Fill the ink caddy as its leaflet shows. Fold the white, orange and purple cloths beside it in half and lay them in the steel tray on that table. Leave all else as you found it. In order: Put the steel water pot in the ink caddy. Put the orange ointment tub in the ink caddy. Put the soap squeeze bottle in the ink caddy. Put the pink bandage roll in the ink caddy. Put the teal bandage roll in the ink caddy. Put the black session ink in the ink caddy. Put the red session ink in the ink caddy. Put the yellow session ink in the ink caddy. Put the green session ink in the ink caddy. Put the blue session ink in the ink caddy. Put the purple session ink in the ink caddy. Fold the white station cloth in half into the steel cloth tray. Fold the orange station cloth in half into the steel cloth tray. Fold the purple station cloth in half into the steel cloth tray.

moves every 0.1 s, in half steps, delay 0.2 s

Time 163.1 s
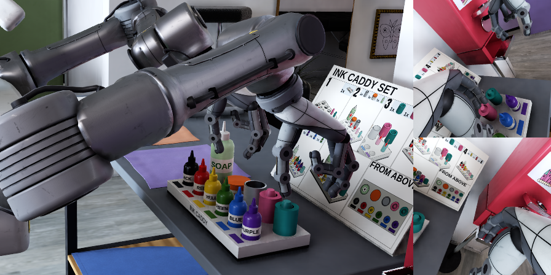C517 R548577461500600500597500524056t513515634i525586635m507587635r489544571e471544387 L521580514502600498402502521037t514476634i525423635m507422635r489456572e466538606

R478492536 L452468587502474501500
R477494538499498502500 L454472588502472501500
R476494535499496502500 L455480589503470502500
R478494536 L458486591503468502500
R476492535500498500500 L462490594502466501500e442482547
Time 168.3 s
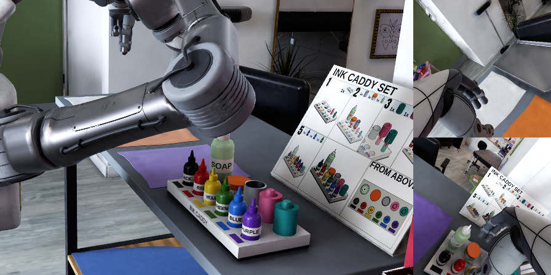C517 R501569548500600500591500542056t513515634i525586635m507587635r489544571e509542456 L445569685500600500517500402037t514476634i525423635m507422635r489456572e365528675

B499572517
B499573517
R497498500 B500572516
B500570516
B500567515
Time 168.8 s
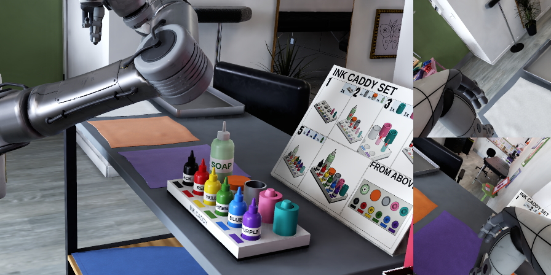C517 R478569591500600500588500548056t513515634i525586635m507587635r489544571e491542502 L414569724500600500524500403037t514476634i525423635m507422635r489456572e332528711

B499562514
B500557513
B500549512
B500541510
B500533508
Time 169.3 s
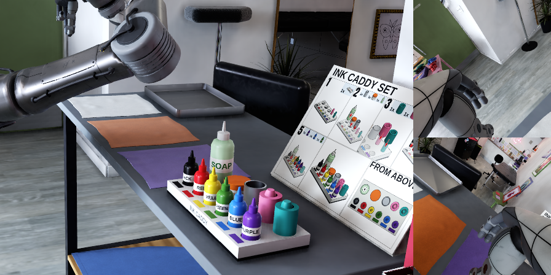C517 R461569620500600500586500552056t513515634i525586635m507587635r489544571e479542530 L391569751500600500528500404037t514476634i525423635m507422635r489456572e312528731

B500524505
B500514503
hold
hold
hold
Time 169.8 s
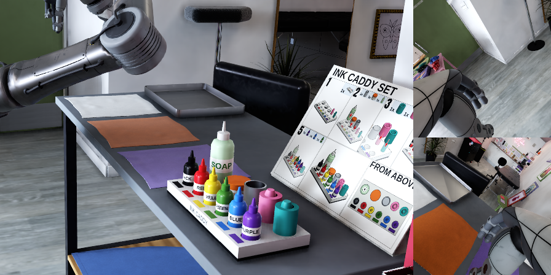C517 R453569634500600500585500553056t513515634i525586635m507587635r489544571e471542546 L380569763500600500530500405037t514476634i525423635m507422635r489456572e299528743

hold
hold
R496500505t500503500i500497500m500497500 L501500498500504500500t499503500i500497500m500497500
R497504510t500504500i500498500m500498500 L506502495500508500500t499506500i500494501m500494500
R496508519t501509499i500496499m500496499r500500498 L510506493500512500500
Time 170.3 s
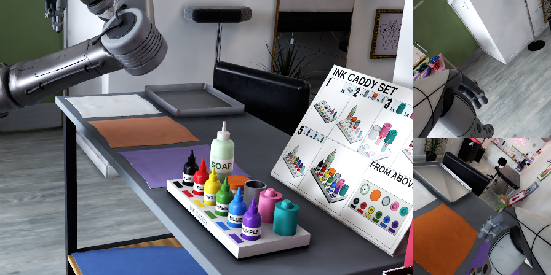C517 R453569634500600500585500553054t513515634i525586635m507586635r489544571e471542546 L380569762500600500529500404039t514477634i525422635m507421635r489456572e299528743

R494510528t500501500i500499500m500499500r500500501 L512510494500516500500i500497500
R491514538501502498500 L518514493501522498500
R491516546 L522516491501526498500
R487520553 L526520489500532500500
R487522558e504490561 L527520488500534500500
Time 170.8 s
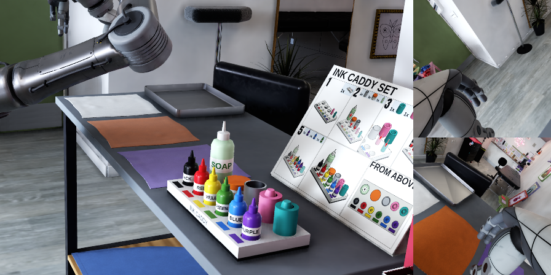C517 R452572642500600500585500553049t513518634i525584635m507584635r489544572e474542556 L385572761500600500513500401049t513482634i526417635m507416635r489456572e299530744

R487524560501502498500e497480558 L528522489501536498500
R487522560e497486560 L530520487500536497500
R487522560 L530522487500536497500
R487524560 L530522487500536497500
R490524560503502500500 L530522487501536498500
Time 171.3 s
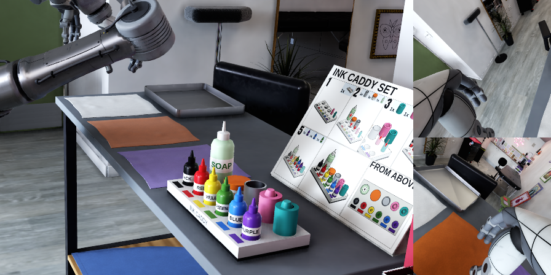C517 R448579658501600500586500552049t513518634i525584635m507584635r489544572e474539573 L393578758500600501482501402049t513482634i526417635m507416635r489456572e299533745

R487524560 L530520487501536498500
R487522560 L530522487500536497500e501510506
R487522560501502498500 L530522487500536497500e501508506
R488524559 L530520487501536498500e504510505
R488524559 L530522487501536498500e505512506
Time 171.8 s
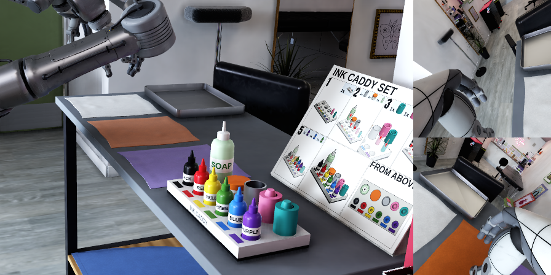C517 R446584673501600500586499551049t513518634i525584635m507584635r489544572e473540587 L400584756501600501454501411049t513482634i526417635m507416635r489456572e298535747

R488524559 L531522489500536497500
R488522559504502498500 L532520487498536499500
R488524559 L530520487498536499500
R488524559 L530520487501536498500
R488524559501500498500 L530522487501536498500
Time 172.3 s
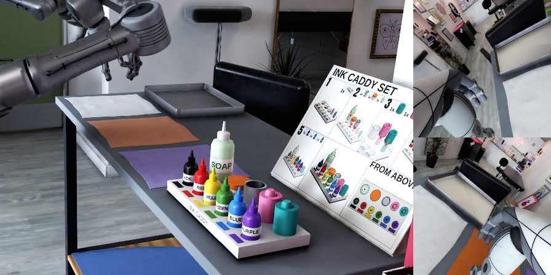C517 R443591689502600501587498549049t513518634i525584635m507584635r489544572e470543603 L408590753501600501428501431049t513482634i526417635m507416635r489456572e300538748

R491528556 L532524487500536497500
R493536545 L531526489500534497500
R497542530503502500500 L528532489500528497500
R501542518 L523542490500518500500
R503538510 L519548492500510500500e523514510
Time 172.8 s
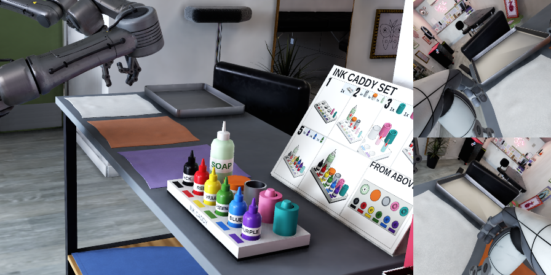C517 R440599704502600500587498549049t513518634i525584635m507584635r489544572e465547617 L416597751502600501410502456049t513482634i526417635m507416635r489456572e303541750

R502530507 L514546495e520512507
R502524504 L508536496
R500516500 L504526495
R501510498 L502516497
R501504498 L502506497
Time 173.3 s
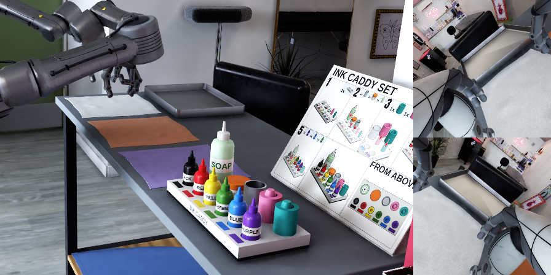C517 R441608707502600501588497548049t513518634i525584635m507584635r489544572e465552620 L420608750502600501407502462049t513482634i526417635m507416635r489456572e308544752

hold
hold
hold
R500502497 L500502497
R500508497 L501506498
R501514498 L501514498
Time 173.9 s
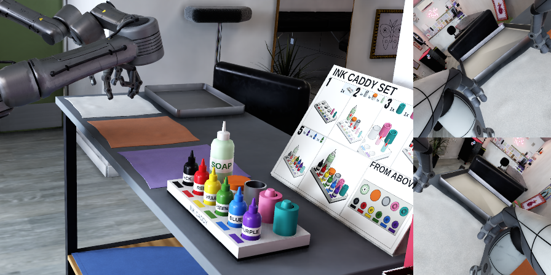C517 R441610707502600501588497548049t513518634i525584635m507584635r489544572e465553621 L421610750502600501407502462049t513482634i526417635m507416635r489456572e308545753

R501520498 L501520498
R501524498 L501524498
R500526497 L501526498
R500526497 L500526497
R500526497 L500526497
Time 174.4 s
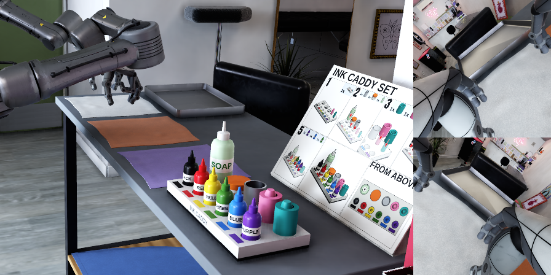C517 R442615707502600501588497548049t513518634i525584635m507584635r489544572e466556621 L421615750502600501407502462049t513482634i526417635m507416635r489456572e310548754

R500522497 L500522497
R500518497 L500516497
R500512497 L500510497
R500506497 L500506497
hold
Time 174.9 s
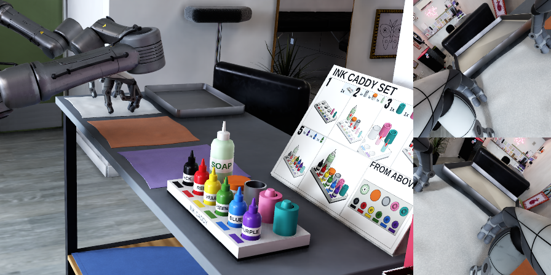C517 R442621707502600501588497548049t513518634i525584635m507584635r489544572e466559622 L421621750502600501407502462049t513482634i526417635m507416635r489456572e310550755

hold
Rt500502500i500497500m500497500 Lt501496500i500503500m500504500
R498504499t501504500i500495500m500495500 L498504499t501495500i500505500m500505500
Ri500495500m500495500 Li500505500m500505500
Rt501504500i500495500m500495500 Lt501495500i500505500m500505500
Rt501504500i500495500m500495500 L501504498t501495500i500505500m500505500
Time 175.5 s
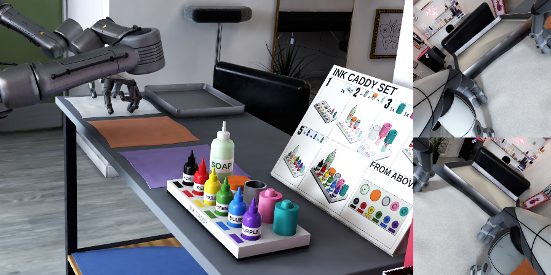C517 R442621707502600501588498548046t513519634i525581635m507581635r489544572e466559622 L421621750502600501407502462046t513481634i525420635m507419635r489456572e311551755

Ri500495500m500495500 Li500505500m500505500
Rt501505500i500495500m500495500 Lt501494500i500505500m500506500
Ri500495500m500495500 Li500505500m500506500
R503504500t501506500i500495500m500495500 Lt501493500i500505500m500506500
R503504500501500498500i500495500m500495500 Lt501493500i500505500m500506500
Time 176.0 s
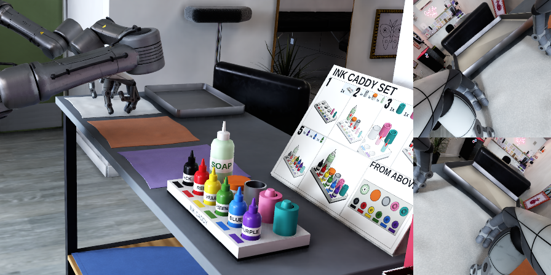C517 R441621707502600501587498549036t514520634i525573635m507573635r489544572e466560622 L421621750502600501407502462037t513480634i525428635m507427636r489456572e311551755

Rt500502500i500495500m500495500 Lt501497500i500505500m500506500
Ri500495500m500495500 Li500505500m500506499
Ri500495500m500495500 Li500505500m500506499
Ri500495500m500495500 Li500505500m500505500
Ri500495500m500495500 Li500505500m500504500
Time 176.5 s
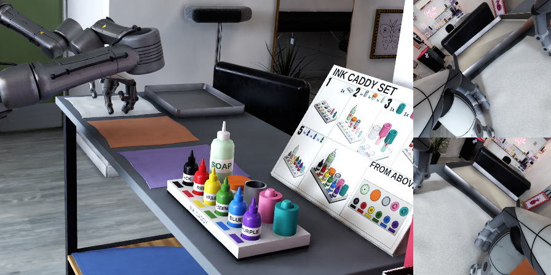C517 R441621707502600501587498549028t513520634i526564635m507564635r489544572e467560622 L421621750502600501407502462027t513480635i526436636m507437635r489456572e311551755

Ri500495500m500495500 Li500506500m500505500
Ri500494500m500495500 Li500506500m500505500
Ri500494500m500495500 Li500506499m500505500
Ri500494499m500495500 Lt501492499i500503499m500501500
Rt501511499i499496499m500498499r500500499 Lt502481497i498506498m500505497r500500498
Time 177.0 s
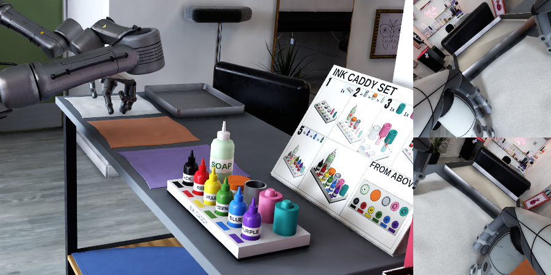C517 R442621707502600501587498549021t513520634i526557636m507557636r489544572e467560622 L421621750502600501407502462020t513480635i526444636m507445635r489456572e311551755

Rt502523496i497493497m499493496r500500497 Lt503470493i497509496m499509494r500500497
Rt504533491i496489495m499489493 Lt504464489i496512494m499512493r500500497
Rt503532490i497489495m499488494r500500497 Lt502476492i497509496m499509496r500500497
Rt502523492r500500497 Lt501482493r500500497
Rt502522492r500500497 Lt501481493i498511495r500500497
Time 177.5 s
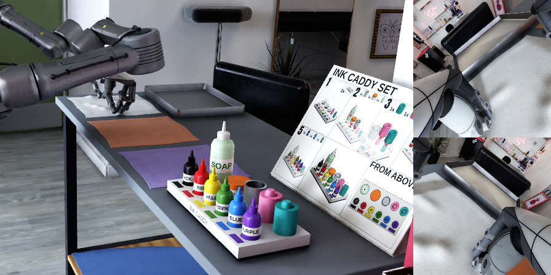C517 R442621707502600501587498549000t516536632i523545632m506545631r489544569e467560622 L421621750502600501407502462000t517460631i524452633m505455630r489456568e311551755

Rt502523492m499495498r500500497 Lt501480492m500506497r500500497
Rt502523491r500501497 Lt502480492i499512494r500499497
Rt502523491m499495497r500501497 Lt502479492r500499497
Rt502524491r500501497 Lt502479492r500499497
Rt502524491 Lt502479492i496510495
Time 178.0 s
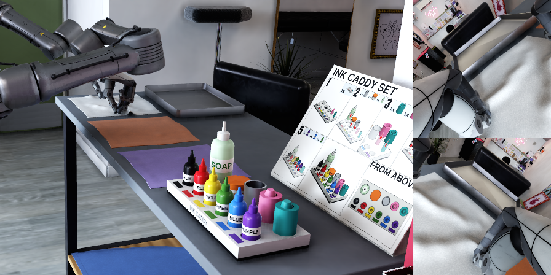C517 R442621707502600501587497549000t516537632i520547633m506543631r489544564e466560622 L421621750502600501407502462000t517460632i522451634m506456631r489456564e311551755

Rt502524491r500501498 Lt502479492r500499499
Rt502524491 Lt502479492r499498499
Rt502524491r500501499 Lt502479492
Rt502524491 Lt502479491
Rt502524491 Lt502479491
Rt502524491 Lt502479491
Rt502524491 Lt502479491
Rt502524491 Lt502479491
Rt502524491 Lt502479491
Rt502524491 Lt502479491
Rt502524491 Lt502479491
Rt502524491 Lt502479491
Rt502524491 Lt502479491
Rt502524491 Lt502479491
Rt502524491 Lt502479491
Rt502524491 Lt502479491
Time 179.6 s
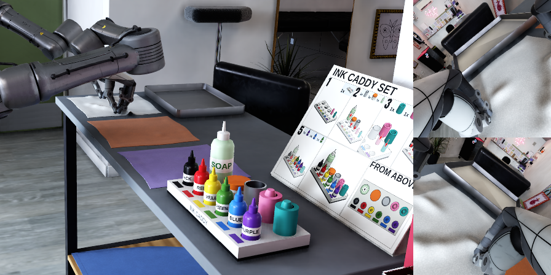C517 R442621707502600501587497549000t516537633i520547633m506543631r489546560e466560622 L421621750502600501407502462000t517459632i525451634m506456632r488453560e311551755

Rt502524491 Lt502479491
R501498498t501520493i502493497m500500499r500500501 L501496498t501484494i498507497m500502498r500501501
R501490498t499501499i504507502m502517504r500498505 L501490498t498503500i502488503m502482504r501502504
R501484498t496479501i503530504m502538505r500498508 L501484498t495524502i502468503m502460504r501503507
R500482497t495471501i503541503m501539504r500500507 L497482498t494533502i500460501m501457503r500501506
R498486496i501533500m498524500r500499506 L498486496i500475499m499473500r500501506
R500492497i501519498m498515499 L500490497i498486498m499489499r500501505
R501496498i500508498m499509499 Li499493499
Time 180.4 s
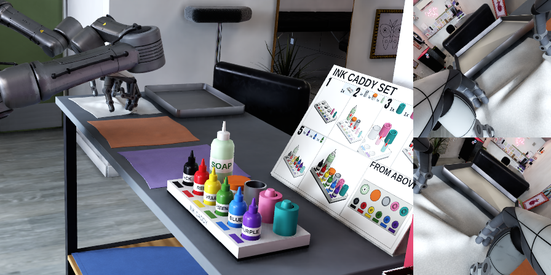C517 R442619707503600501587497549056t512513634i526585637m508585636r489545569e466558622 L421619750502600501407502462059t512487634i527414636m508411636r489456568e310550755

R503498500499500502500i500504499
Ri500501500m500501500 L501498498499500502500
R501498498
R501498498 L501498498
R501498498500498500500
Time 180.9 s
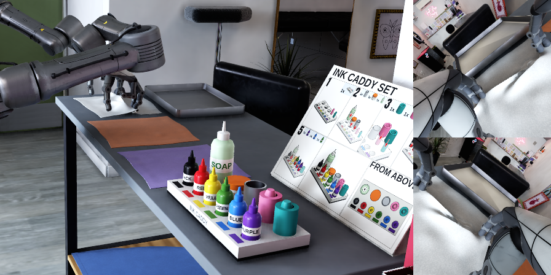C517 R442618707502600501587498549067t512509634i526593635m507593635r489543571e466558622 L421618750502600500407501462068t512491634i526407635m507408635r489457571e310549755

R501498498 L501498498i500501500
R501498498500500503500 L501498498500498503500
R501500498500500503500
R501500498
R501498498
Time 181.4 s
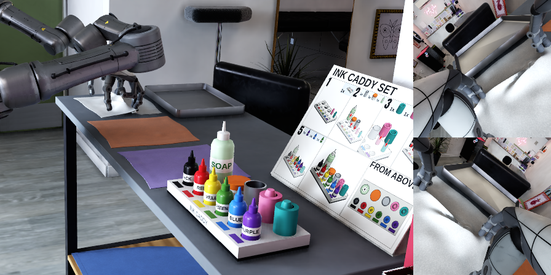C517 R443618707501600500587499549067t512509634i526592636m507592635r489543571e467558621 L422618750500600500408500461068t512491634i526408635m507408635r489457571e311549755

R501498498 L501498498
R503498500
R503498500499500502500 L501500498499500502500i500499500
R501500498
Le508494499
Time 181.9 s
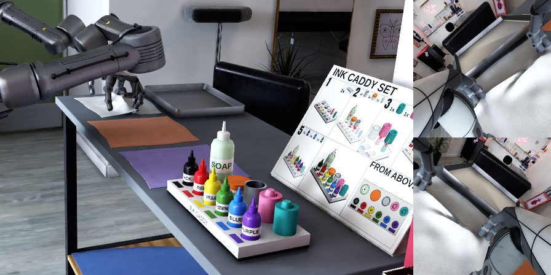C517 R443618708500600500587500549067t512509634i526592636m507592635r489543571e467558621 L422618750500600500408500461068t512491634i526408635m507408635r489457571e312549755

R501502498500498500500 L500500497
R501502498 L501502498
R501504498 L501506498499498502500
R501504498 L500506497
R500506497 L500506497i500501500
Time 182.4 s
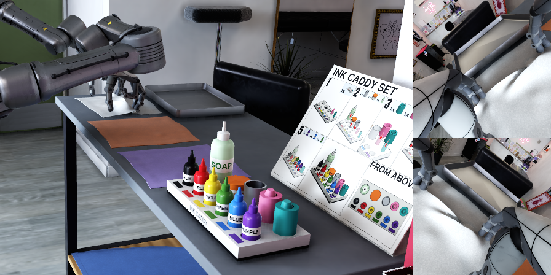C517 R443619708500600500586500550067t512509634i526592636m507592635r489543571e467559621 L422619751500600499408499461068t512491634i526407635m507408635r489457571e312548755

R500506497 L500506497
R500506497 L500508497
R500506497 L500506497i499502500
R500506497 L498506496
R500506497 L497506498502500501500
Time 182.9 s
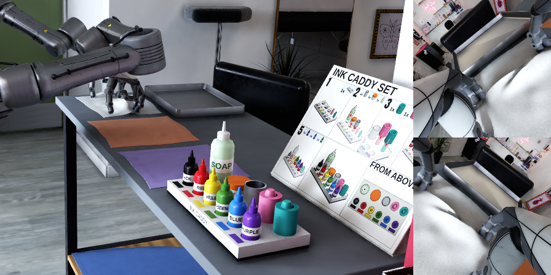C517 R444621708500600500587500550067t512509634i526592636m507592635r489543571e467560621 L422621750499600499408499461068t512491634i526407635m507408635r489457571e313549755

R500506497 L498508499
R500506497 Li500503501
Rm500501501 Lm500500501
Lm500499501
hold
L498506499499500502500
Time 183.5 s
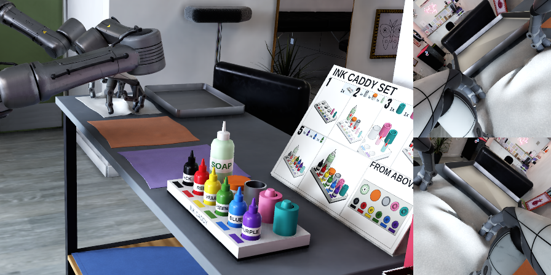C517 R444621708501600500586499550067t512509634i526592636m507592635r489543571e467560621 L422621750500600500408500461068t512491634i526407636m507408635r489457571e313550755

R498502496501500498500 L497504498501500498500
R498500496504500495500 L495502496502500494500
R496498495506500492500 L495500496503500492500i499502500
R496498495506500492500 L495498496504500491500
R496496495504500491500 L495498496504500491500i500499499m500500499
R497496498506500489500 L495496496504500488500
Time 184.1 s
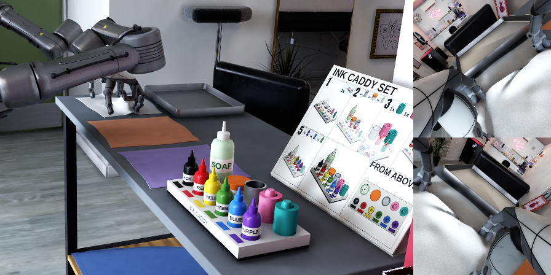C517 R443621708505600503586494550067t512510634i526593636m507593636r489543571e467559621 L422620750505600502408505461067t512491634i525409636m507407636r489457571e310551755

R497496498506500489500 L497496498504500488500
R498496496506500492500 L498496496504500491500
R498498496
Rt500499501
hold
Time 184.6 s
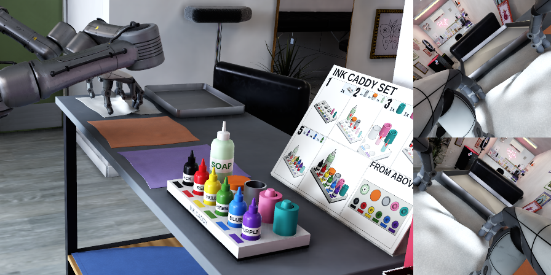C517 R443620708513599508586485550067t512509634i526593636m507593636r489543571e466557622 L422620750513599506409514461067t512490634i525408635m507407635r489457572e307553756

Lt500501500
hold
R497502498 L497502498
R494502495 L495502496
R490502493 L494502495t500502500
R486502492t500497499 L492502494
R484502491t499495499 L489502492t499504500
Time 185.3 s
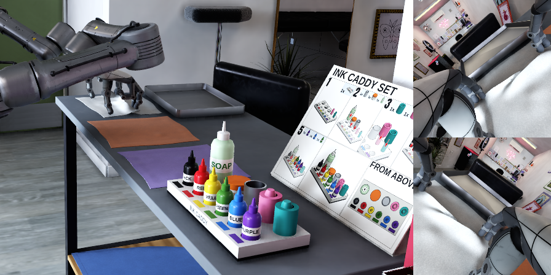C517 R443620707513599508586485550065t512512635i526593636m507593636r489543571e466557622 L421620750513599506409514461065t512489634i525408635m507407635r489457572e306554756

R483502490t499493499 L487500490t499505500
R483500490t499492500 L487500490t499507500
R481500488t499492500 L486500492
R483500490t499492500 L488502493t499508499
R483500490t499492500 L488502493
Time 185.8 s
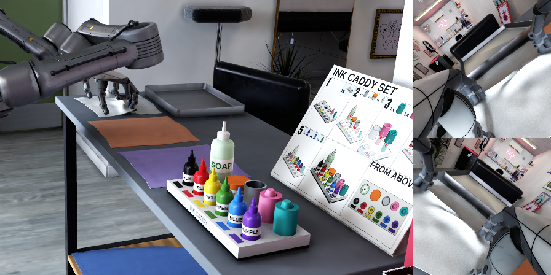C517 R438620705513599508586485550065t512512634i526593636m507593636r489543571e465556623 L418620748513599506409514462065t512488634i525408635m507407635r489457572e303554755

R483500490t499492500 L487502490t499508500
R481500488t499492500 L487500490
R481502488t499492499 L486500492
R483502490 L486502492
R483502490 L486502492
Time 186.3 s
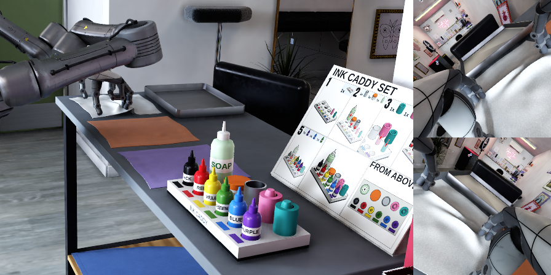C517 R435620703513599508586485550068t512509634i526593636m507593636r489543571e464556624 L416620747513599506409514462068t512491634i525408635m507407635r489457572e301554755

R483500490t499495500m500499500 L488502493
R483500490t500505501i500497500m500496499r500500499 L489502492
R484502491t500512500i499494500m500494499r500500497 L489502492
R488502493t500499500i500501500m500501500r500500501e497510508 L490502493
R491500496t499495500r500500501e498510506 L494502495
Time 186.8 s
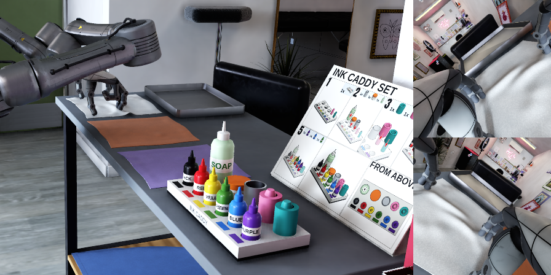C517 R431620701513599508586485550060t512513634i525589636m507589635r489543570e463555625 L413620746513599506409514462067t512490634i525408635m507407635r489457572e298554755

Rt499492500 Lt499507499
Rt499492500 L497502498
Rt499492500
Rt499492500 Lt499508500
Rt499492500
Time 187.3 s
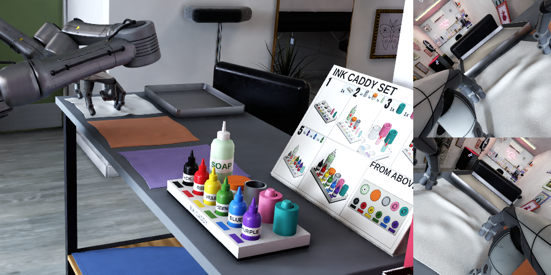C517 R430620701513599508586485550065t512511634i526593636m507592635r489543571e463556626 L412620745513599506409514461067t512491633i525408635m507407635r489457572e298554754

hold
R498500496t499492499 L497500498
R498494496 L497494498e501494498
R500486497 L498486499e500488497
R507480500499500502500t500498500 L504480498500500500500
R514482505498500503500t501504501 L510480500498500503500t501496500
R523488510496500505500t501506501 L519486504497498508500t501494500
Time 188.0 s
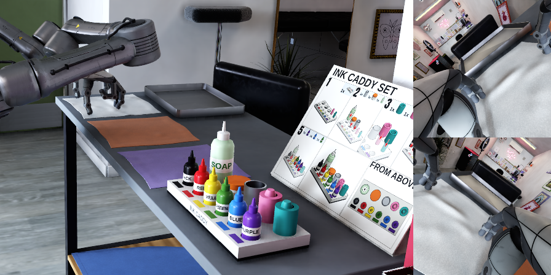C517 R430617701512599507586486550073t511503633i526593636m507592635r489543571e463554625 L412618745513599505409514461074t511498633i525408635m507407635r489457571e297552754

R531494516496500509500 L524492508496498509500t501494500
R537498518494500511500 L526498509497498510500
R537502518494500511500 L524502508497498510500
R535504517496500509500 L525504506497498510500
R532508514496500509500 L522504507496500509500
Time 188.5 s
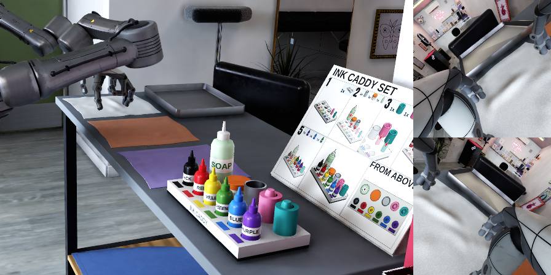C517 R437616705506600503586494550067t512509634i526593636m507592635r489543571e465555623 L417617747506600502409506460068t512491633i525408635m507407635r489457572e304550754

R524510511497500508500 L516508505497500508500
R515510506 L509510502
R504510501 L503510500
R500510497 L500510497
R500510497 L500510497
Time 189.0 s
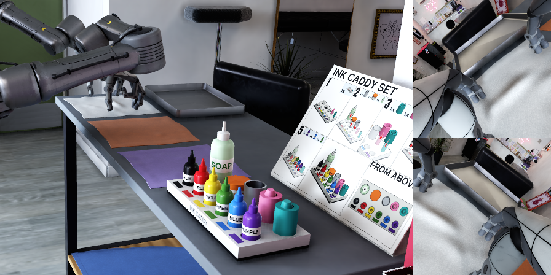C517 R443619708500600499586501550067t512509634i526593636m507592635r489543571e467559622 L421619749499600499409499459068t512491633i525408635m507407635r489457572e312549755

R500508497 L500508497
R500506497 L500506497
R500504497 L500504497
L500504497m500500501
hold
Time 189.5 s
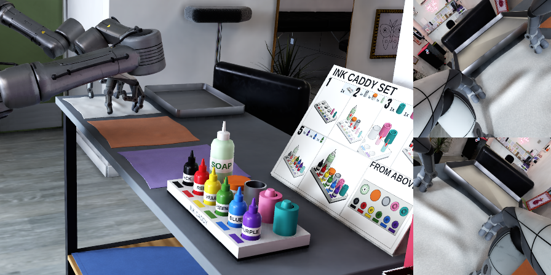C517 R443621708500600500587500550067t512509634i526593636m507593635r489543571e467560622 L421621749500600500409500459068t512491633i525408635m507407635r489457572e312550755

hold
Lt501497501i500503501m500502501
Lt501493501i500507501m500506501
Rt500500499 Lt502491500i500510500m500509500
Lt502490500i500511500m500512500
Lt502490500i500511500m500499500
Lt502490500i500512500m500496500
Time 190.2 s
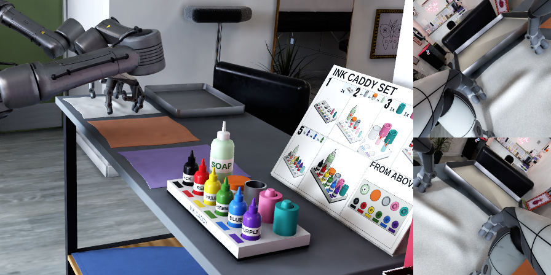C517 R443621708500600500587500550067t512509634i526592636m507592635r489543571e467560622 L422621749500600500409500459054t513483634i525414636m507411635r489457572e312550755

Lt500498499i500505499m500504499
Rt500500501m500501501 Lt500492498i499509498m500513498r500499497
Lt501486496i499513497m500516497r500500497
Lt500503501i500501500m500498501r500500501
Lt499505502i500498500m500496502
